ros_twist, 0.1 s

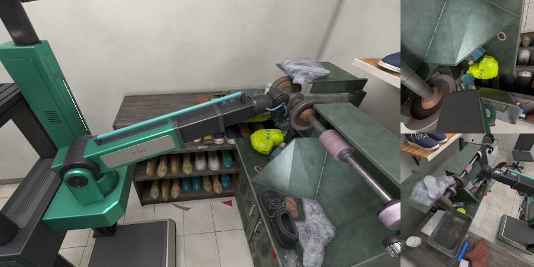R 821 112 306, 43 7 -90, -90 8 -43, 40. Camera 397 -485 823, 8 77 -63, 99 -10 0

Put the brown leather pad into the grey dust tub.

twist: {linear: {x: 0.031, y: -0.144, z: -0.153}, angular: {x: -0.33, y: 0.00, z: 0.58}}
gripper: {position: 0.040}
